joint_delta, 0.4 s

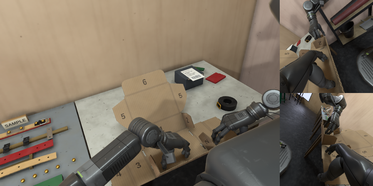R joints -2 49 -10 111 89 -63 -60, 341 -220 13, 7 23 -97, 29 93 24, 78, tips 15 0 124, 23 93 126, 6 93 125, -10 41 66, -22 39 60. L joints 50 35 -71 113 65 -60 -14, 345 13 33, 0 0 -100, -13 99 0, 78, tips 15 0 124, 24 -93 126, 6 -93 125, -10 -40 66, -21 -40 59. Torso joints 310. Base. Camera -41 252 658, 77 -27 -58, -40 -91 -10

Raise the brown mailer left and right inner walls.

R475514525489527498468499t500500501i500500500m500500500r500500500l500500500 L578515552543557429577501t499501499i500500499m500500500r500500500l500500500 B500500500
